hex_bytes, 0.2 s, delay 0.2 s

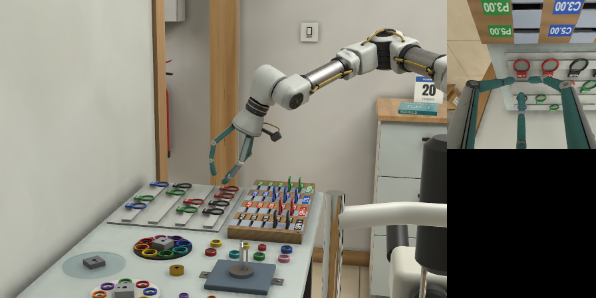R -3 491 1688, -42 90 9, -63 -22 -74, 34, tips 0 -23 199, 21 12 200, -20 11 199. Base. Camera 542, 0 24 97, 100 0 0

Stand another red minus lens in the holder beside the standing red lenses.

8177F5887800800800CEB800800800800800800800800800800800800
